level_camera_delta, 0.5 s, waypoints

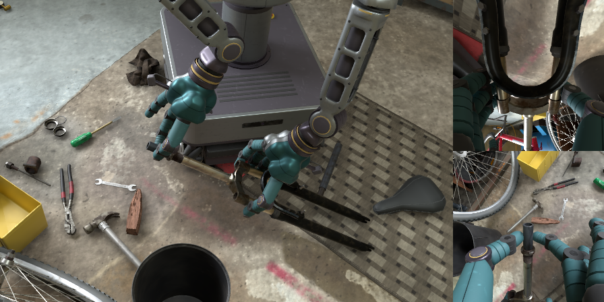R -110 1033 881, -45 86 -23, -8 22 97, 18, tips 0 -25 231, 37 142 224, 0 21 234, -37 136 228. L 153 1182 864, -47 88 2, -4 0 -100, 123, tips 0 81 231, 37 -70 234, 0 -70 234, -37 -75 234. Camera 1402, 5 76 65, 100 -7 0

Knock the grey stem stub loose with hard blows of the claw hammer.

R492495500500500500485t500518493i500489506m500472488r500503498 L501494500500499500485t500477500i500512500m500512500r500513500
